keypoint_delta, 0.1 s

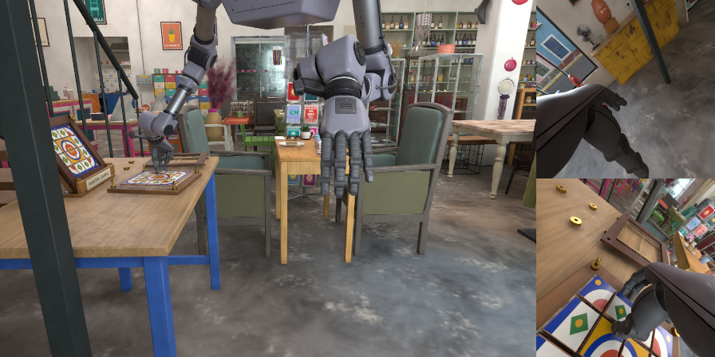R -455 344 1385, -1 99 -10, 6 10 99, 47, tips 14 15 124, 23 78 125, 5 77 125, -12 43 56, -28 40 50. L 106 157 561, 0 100 0, 15 0 99, 96, tips 15 12 123, 26 -105 124, 5 -106 125, -16 -106 122, -40 -102 103. Base. Camera 1162, 0 27 96, 100 1 0

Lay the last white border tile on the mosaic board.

R500498496501501497500501506t500497500i500503500m500503500r500499500l500499500 L500500500i500500500m500500500 B500500500
